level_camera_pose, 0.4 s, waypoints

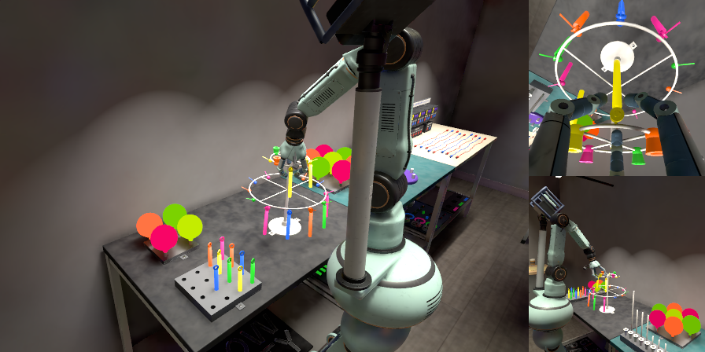R 118 506 1144, 1 93 36, -89 -16 43, 51, tips 0 -24 146, 17 10 147, -49 28 147. Base. Camera 1579, 2 42 91, 100 -4 0
R529626536501593536411484543051t500500500i500500500m500500500 B500500500

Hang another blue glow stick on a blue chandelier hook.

R529626536501593536411484543054t500499500i504502500
